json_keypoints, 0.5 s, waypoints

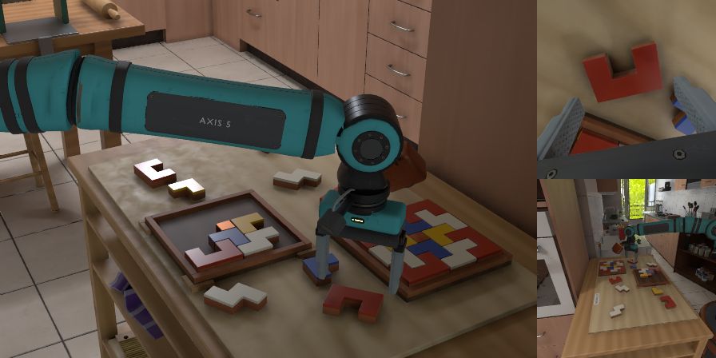R 901 -134 58, 0 0 -100, -87 49 0, 93. Camera 639 -1027 704, 13 87 -47, 99 -15 0
{"arm": {"points": [901.3, -134.5, 177.9, 950.0, -161.7, 57.7, 851.9, -106.4, 58.2]}}

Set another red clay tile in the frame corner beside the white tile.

{"arm": {"points": [899.5, -133.3, 153.6, 948.4, -159.6, 33.2, 849.4, -105.9, 34.0]}}
